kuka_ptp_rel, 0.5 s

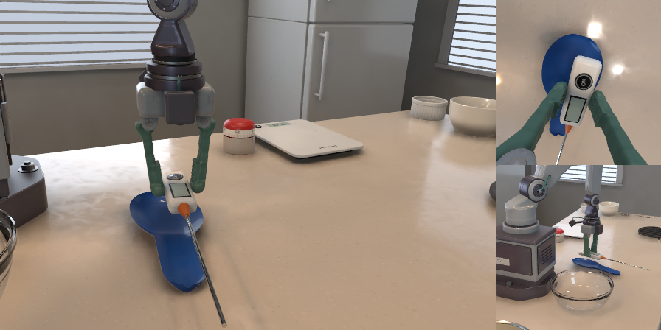R joints 34 49 134 1 -3 -112, 254 -171 66, 0 0 -100, 97 -23 0, 32. Camera 64 -682 290, 46 82 -35, 87 -48 3

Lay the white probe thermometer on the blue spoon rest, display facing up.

PTP_REL {A1 0.46, A2 2.84, A3 0.16, A4 -1.51, A5 -2.99, A6 1.04}
GRIP(22.8)
